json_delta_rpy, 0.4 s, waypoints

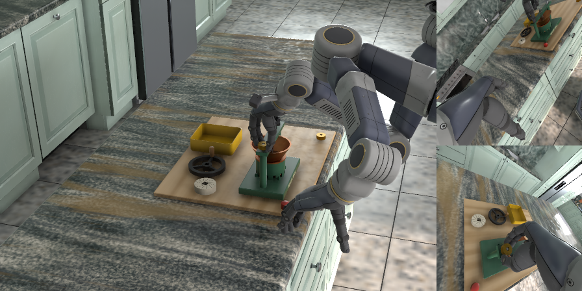R 510 -148 1042, 0 1 -100, 64 -76 -1, 24, tips 15 27 124, 24 67 126, 6 66 125, -10 40 64, -22 39 58. L 369 291 1084, 0 0 -100, -82 57 0, 96, tips 15 12 123, 21 -105 124, 4 -106 125, -13 -107 122, -28 -104 102. Base. Camera 384 1392 1865, 14 -87 -47, -99 -14 -3

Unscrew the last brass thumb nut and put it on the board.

{"right": {"rotation": {"roll": 0.0, "pitch": 0.1, "yaw": 21.3}, "grip": 0.05, "thumb": {"thumb_x": 2.1, "thumb_y": 27.4, "thumb_z": -10.0}, "index": {"index_x": -1.8, "index_y": -13.5, "index_z": -4.3}, "middle": {"middle_x": -1.1, "middle_y": -13.1, "middle_z": -5.7}, "ring": {"ring_x": 0.0, "ring_y": 0.3, "ring_z": -1.1}, "little": {"little_x": 1.0, "little_y": 0.0, "little_z": -1.9}}, "left": {"position": {"x": 0.3, "y": 0.1, "z": -0.1}, "rotation": {"roll": -0.1, "pitch": -0.1, "yaw": 0.0}, "thumb": {"thumb_x": 0.0, "thumb_y": -0.3, "thumb_z": 0.1}, "index": {"index_x": 0.0, "index_y": -0.3, "index_z": -0.1}}, "base": {"forward": -0.2, "left": -0.2, "turn_left": 0.0}}
